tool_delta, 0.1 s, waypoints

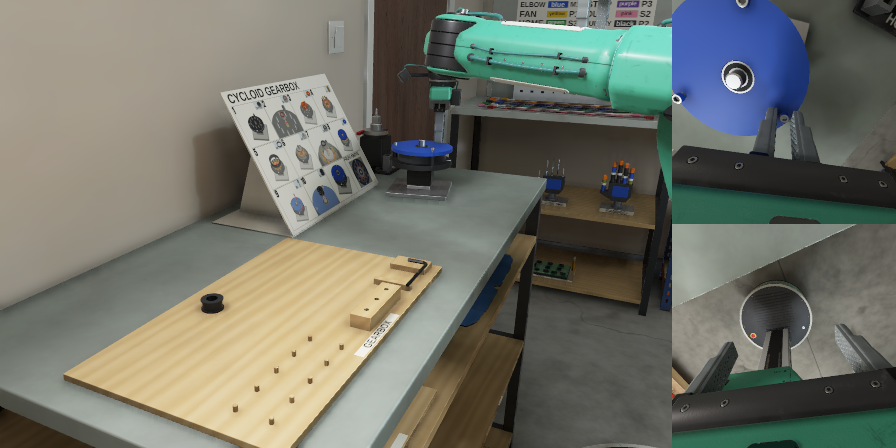R 500 25 1221, -1 100 -1, 62 1 78, 110. L 248 278 1416, -1 100 0, 24 0 97, 16. Base. Camera 403, 0 33 94, 100 0 0

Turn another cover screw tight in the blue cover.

R501500500499500500500 L500500500500500440500 B500500500
